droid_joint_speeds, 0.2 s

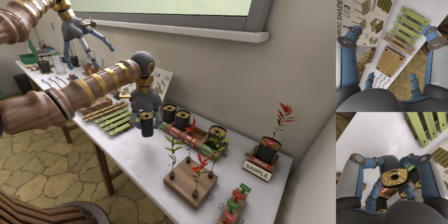R joints -26 -6 21 104 12 -88 3, 542 -174 146, 16 18 -97, 98 3 17, 69, tips 0 -44 178, 45 0 177, 0 45 177, -45 0 177. L joints -90 40 109 135 -27 -100 32, 519 203 367, 33 -3 -95, -31 -95 -8, 195, tips 0 110 179, 110 0 179, 0 -110 179, -110 0 179. Torso joints 694. Base. Camera 157 -636 561, 64 56 -53, 67 -74 2

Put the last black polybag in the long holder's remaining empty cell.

[0.23, 0.38, 0.27, -0.21, -0.04, -0.26, -0.62, 0.72, 0.000, 0.000, 0.000, 0.000, 0.000, 0.000, 0.000, 0.000, 0.000, 0.000, 0.000, 0.000, -0.01, 0.00, 0.01, 0.01, 0.00, 0.00, 0.00, 0.00, 0.000, 0.000, 0.000, 0.000, 0.000, 0.000, 0.000, 0.000, 0.000, 0.000, 0.000, 0.000, 0.000, 0.000, 0.000, 0.00]
